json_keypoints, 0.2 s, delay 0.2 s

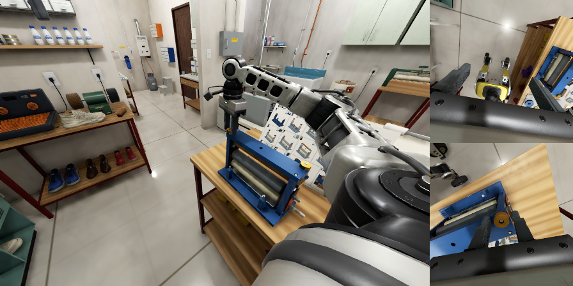R 444 -415 228, 0 1 -100, 97 -26 -1, 40. L 403 16 531, 0 0 -100, 0 -100 0, 110. Base. Head -40 34. Camera 108 -57 495, 63 -53 -56, -64 -77 0
{"right": {"points": [444.2, -416.4, 348.2, 415.0, -407.5, 228.4, 472.6, -423.0, 228.1]}, "left": {"points": [403.3, 15.7, 651.3, 403.4, -49.4, 531.4, 403.3, 80.6, 531.2]}, "base": [0.0, 0.0, 0.000], "head": [-0.698, 0.600]}

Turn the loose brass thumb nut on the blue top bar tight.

{"right": {"points": [444.7, -416.9, 348.1, 419.9, -433.5, 228.1, 467.5, -397.6, 228.1]}, "base": [-0.2, 0.0, 0.000]}
